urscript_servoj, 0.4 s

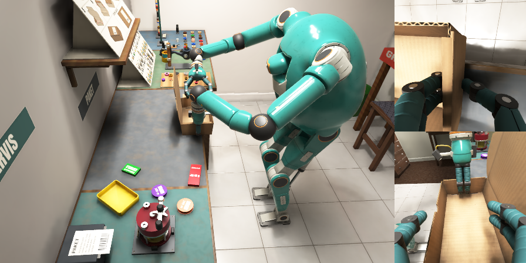R joints 53 47 -38 88 113 -60 23, 499 -58 117, -2 87 -48, 100 1 -2, 94, tips 0 -60 146, 12 49 147, -12 52 147. L joints 63 40 -48 88 68 -85 -39, 508 114 26, 0 -21 -98, -1 98 -21, 5, tips 0 9 143, 12 -13 146, -12 -13 146. Torso joints 454. Base. Camera 550 1109 838, -3 -77 -63, -100 4 0
servoj([0.9206, 0.8242, -0.6653, 1.5302, 1.9648, -1.0426, 0.4099]) # right
rq_move(66) # right
set_thumb([0.000, -0.060, 0.146]) # right
set_index([0.012, 0.049, 0.147]) # right
set_middle([-0.012, 0.052, 0.147]) # right
servoj([1.1025, 0.7029, -0.8340, 1.5290, 1.1897, -1.4748, -0.6822]) # left
rq_move(246) # left
set_thumb([0.000, 0.009, 0.143]) # left
set_index([0.012, -0.013, 0.146]) # left
set_middle([-0.012, -0.013, 0.146]) # left
set_torso([0.454])
set_base([0.000, 0.000, 0.0000])

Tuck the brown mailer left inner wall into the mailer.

servoj([1.0229, 0.6589, -0.7644, 1.4771, 1.8452, -0.9458, 0.5304]) # right
rq_move(99) # right
set_thumb([0.000, -0.051, 0.146]) # right
set_index([0.012, 0.045, 0.147]) # right
set_middle([-0.012, 0.046, 0.147]) # right
servoj([1.0990, 0.7023, -0.8357, 1.5258, 1.1881, -1.4713, -0.6847]) # left
rq_move(255) # left
set_thumb([0.000, 0.006, 0.143]) # left
set_index([0.012, -0.005, 0.143]) # left
set_middle([-0.012, -0.003, 0.141]) # left
